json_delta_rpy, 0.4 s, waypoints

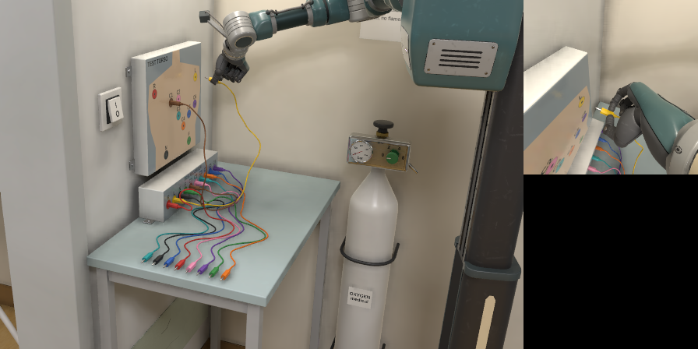R 544 -516 296, 45 -9 -89, -20 -98 0, 0, tips 17 35 106, 20 55 108, 6 45 63, -10 43 56, -22 42 51. Base. Camera 223 1074 656, 11 -93 -36, -99 -13 4

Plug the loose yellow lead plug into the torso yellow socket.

{"arm": {"position": {"x": 4.4, "y": -1.2, "z": 0.9}, "rotation": {"roll": -0.2, "pitch": -0.3, "yaw": 0.0}, "grip": 0.01, "thumb": {"thumb_x": 1.5, "thumb_y": 8.7, "thumb_z": -3.9}, "index": {"index_x": 0.6, "index_y": -8.9, "index_z": -5.2}, "middle": {"middle_x": 0.0, "middle_y": 0.0, "middle_z": -0.1}, "ring": {"ring_x": -0.4, "ring_y": -0.4, "ring_z": 0.0}, "little": {"little_x": 0.4, "little_y": 0.0, "little_z": 0.0}}, "base": {"forward": 0.1, "left": 0.0, "turn_left": 0.0}}
